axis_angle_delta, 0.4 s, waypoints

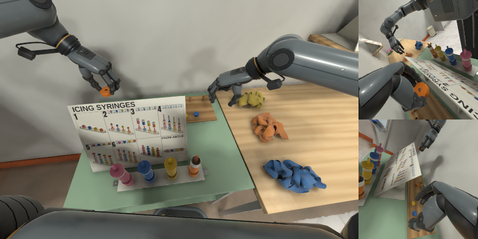R 497 -137 254, 0 1 -100, 33 94 1, 48, tips 17 14 124, 26 79 125, 6 79 124, -13 40 66. L 494 289 295, 1 1 -100, 10 100 1, 35, tips 17 -21 123, 26 -72 125, 6 -71 124, -13 -42 57. Base. Camera 125 4 605, 62 3 -79, 5 -100 0

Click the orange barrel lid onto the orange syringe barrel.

right position: 0.1 0.0 0.0; rotation: -0.85 0.46 -0.24 0.2; gripper: 4.8; thumb: 0.0 0.0 0.0; index: 0.0 0.0 0.0; middle: 0.0 0.0 0.0; ring: 0.0 0.0 0.0
left position: -7.0 -12.2 0.9; rotation: -0.11 0.05 0.99 5.7; gripper: 2.0; thumb: 0.2 -1.9 -0.4; index: -0.1 1.1 -0.2; middle: 0.0 0.9 -0.2; ring: 0.0 0.1 0.1
base: 0.0 0.0 0.0
